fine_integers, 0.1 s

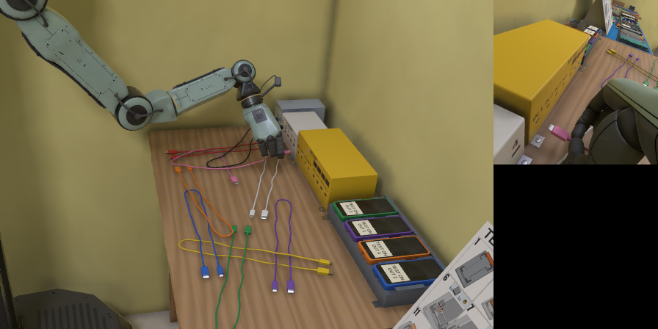R 735 -25 33, 32 -1 -95, -9 -100 -2, 0, tips 22 48 130, 25 63 132, 8 54 76, -14 52 67. Base. Camera 124 -1372 830, 31 81 -49, 94 -33 5
73500,-2493,3296,-30917,1518,-5099,0,2210,4754,12964,2486,6337,13176,825,5363,7622,-1354,5160,6696,0,0,0

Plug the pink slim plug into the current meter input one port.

74439,-2766,2936,-30882,1538,-5160,0,2610,6830,11648,2986,4359,11750,824,5365,7614,-1351,5116,6735,20,0,-1
